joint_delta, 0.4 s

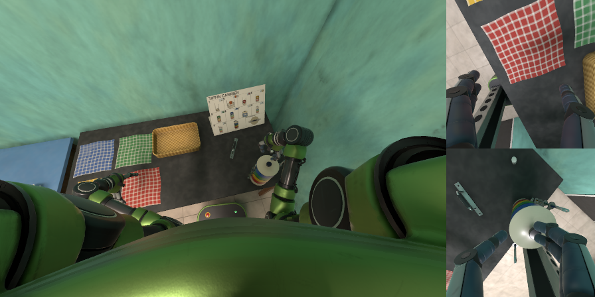R joints 19 -12 133 34 -103 128, 374 -269 304, -5 -5 -100, -69 -72 7, 43, tips 0 -31 146, 12 29 147, -12 30 147. L joints 61 -10 114 40 -95 105, 298 471 204, 0 0 -100, 94 -35 0, 126, tips 0 75 145, 12 -74 147, -12 -74 147. Torso joints 818. Base. Camera 92 -6 1002, 43 -5 -90, -11 -99 0

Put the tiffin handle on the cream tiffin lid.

R399621359466513497501t500500500i500500500m500501500 L501500500500499499500 B500500500
